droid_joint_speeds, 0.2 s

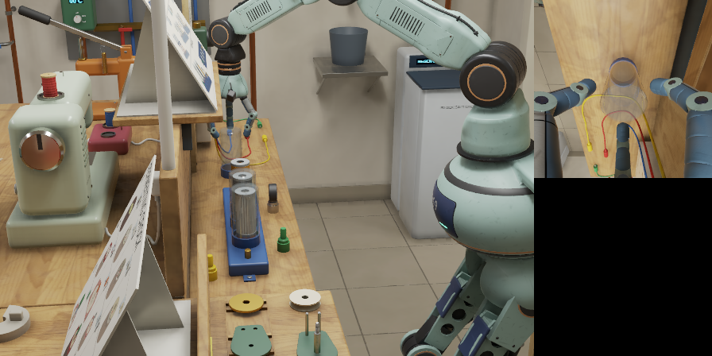R joints 33 49 66 4 59 -5, 524 -349 98, 0 -1 -100, 87 -50 1, 71, tips 0 -44 147, 38 22 147, -37 21 147. Torso joints 291. Base. Camera 603 1614 747, -8 -93 -37, -100 9 -2

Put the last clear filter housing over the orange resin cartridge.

[0.00, 0.00, 0.01, 0.00, -0.01, 0.00, 0.49, 0.000, 0.000, 0.000, 0.000, 0.000, 0.000, 0.000, 0.000, 0.000, 0.000, 0.000, 0.000, 0.00]
